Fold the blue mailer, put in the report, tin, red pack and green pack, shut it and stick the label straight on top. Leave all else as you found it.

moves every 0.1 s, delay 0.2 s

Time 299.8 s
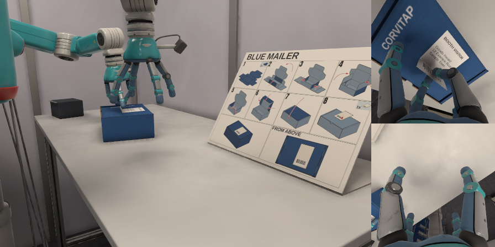C512 R476521415500600500417500445126t500428623i573500623m500573623r427500623e465431353 L444536497506600502595494529005t500511622i577500621m500492621r414500617e385486543

L505505501497500511500t500519500i508500494m500464500r495500496
L501505501498500509500i508500494m500468498
L500502500498500507500i505500496m500478497r491500492
L499501499498500506500t500507501m500486498r492500493
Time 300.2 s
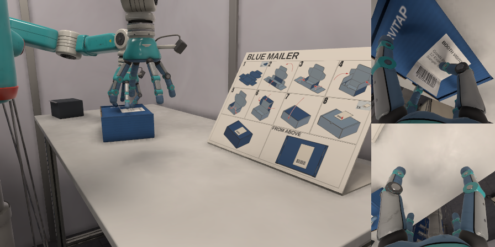C512 R476521415500600500417500445126t500428623i573500623m500573623r427500623e465431353 L446538498486599496595514529048t500528623i591500613m500467622r412500615e390485535

Lt500501501m500501501r494500495
Lt500497501i497500502m500513501r498500498
Lt500493499i495500504m500522499r502500502
L498501500t500496499i495500504m500520498r506500504
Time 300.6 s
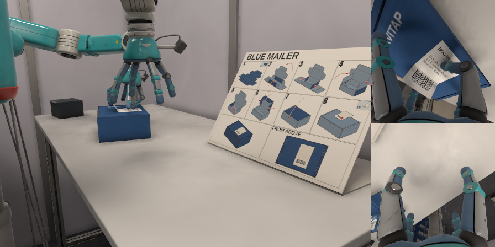C512 R476521415500600500417500445126t500428623i573500623m500573623r427500623e465431353 L446539498479598493593522529061t500528620i596500609m500453621r407500611e392484532

L498500500t500501500i496500503r505500504
L496499499t500506501i499500501m500501500r501500501
L494498498501500499500t500509502i503500497m500495502r496500497
L493499498t500518503i506500495m500483503r494500495
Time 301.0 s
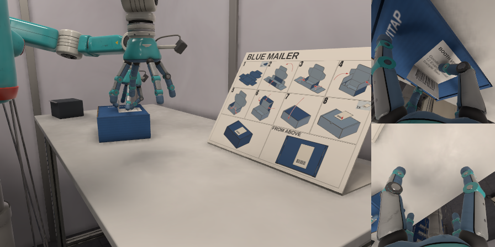C512 R476521415500600500417500445126t500428623i573500623m500573623r427500623e465431353 L446539497478597493593523528035t500523620i590500613m500475620r411500614e392484532

L493499498500500498500t500510503m500491502
L493499498t500518502i503500498m500487501
L494500499500500499500t500513502i502500499m500496500r497500497
L494500498t500521500m500490500
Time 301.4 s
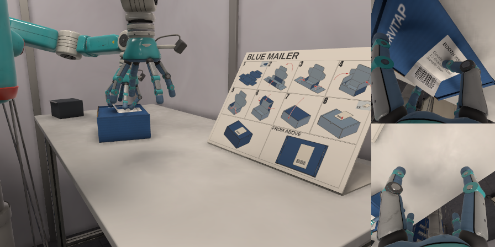C512 R476521415500600500417500445126t500428623i573500623m500573623r427500623e465431353 L443538497480598494594521528056t500533622i595500610m500463623r407500611e390485535

L494500498501500499500t500530499m500484500
L496501499t500531497m500484500r498500498
L499500501t500516498m500498500
L501490501501499497500t500509498m500501500r498500498
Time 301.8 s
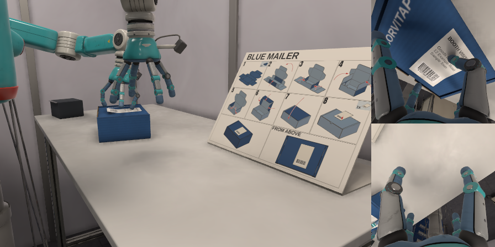C512 R476521415500600500417500445126t500428623i573500623m500573623r427500623e465431353 L441538496482598494594519528084t500550623i596500608m500452623r406500611e389485537

L502479501502499493500t500501500
L501481500502500494500t500491502
Lt500487502r498500498
Lt500488502
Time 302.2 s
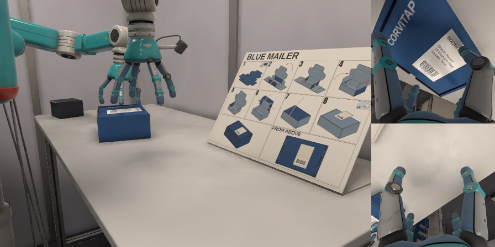C512 R476521415500600500417500445126t500428623i573500623m500573623r427500623e465431353 L441534496488599496595513529107t500567621i596500609m500447623r407500612e388484540

Lr498500498
Lt500497500r498500498
Lt500500499m500503500r495500496
L499499499500500499500t500498500
